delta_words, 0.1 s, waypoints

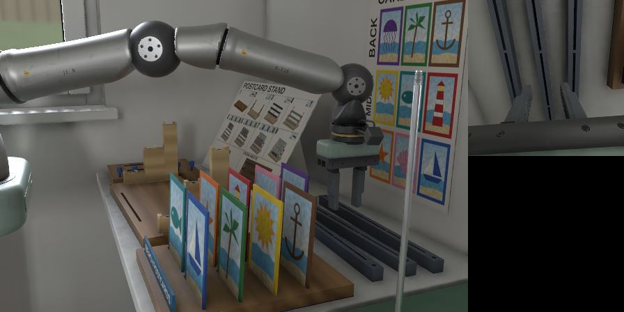R 214 278 837, 0 100 0, -94 0 -33, 40. Base. Camera 348, 0 22 98, 100 0 0

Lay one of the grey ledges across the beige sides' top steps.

R left 1 down 1 ccw 1 B527500500
